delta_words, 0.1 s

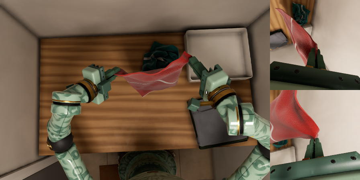R 173 619 170, -38 45 81, -16 -89 42, 4. L -65 703 161, 58 60 55, -7 -63 77, 3. Base. Camera 2025, 0 99 14, 100 0 0

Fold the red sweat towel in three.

R right 3 down 5 away 5 tipnear 1 cw 4 open 3 L left 7 up 18 away 3 tipaway 5 ccw 4 tipleft 6 close 3 B500500500
